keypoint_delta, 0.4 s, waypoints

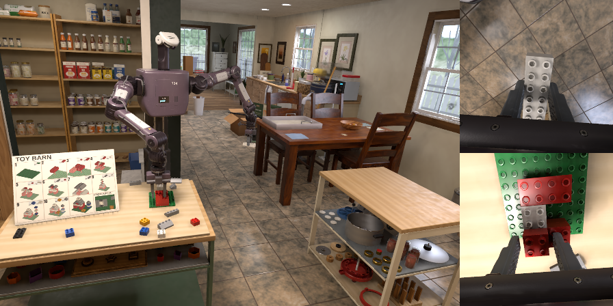R -313 715 1354, 0 100 0, 97 0 26, 44. L 187 707 2250, 0 100 0, 39 0 92, 30. Base. Camera 789, 2 33 94, 100 -5 0

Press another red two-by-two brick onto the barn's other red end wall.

R500469518498500504500500494 L500500500488500472512500528 B500500500
